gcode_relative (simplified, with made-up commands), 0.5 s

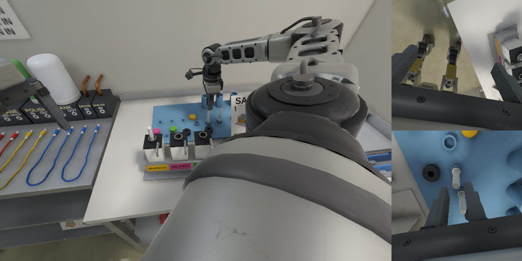R 306 -593 114, 0 0 -100, 60 -80 0, 24. L 396 -78 335, 0 0 -100, 0 -100 0, 110. Base. Head -61 46. Camera 80 -70 536, 34 -61 -72, -87 -49 0

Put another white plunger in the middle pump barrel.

T1 G91 G1 X-0.1 Y1.1 Z-33.2
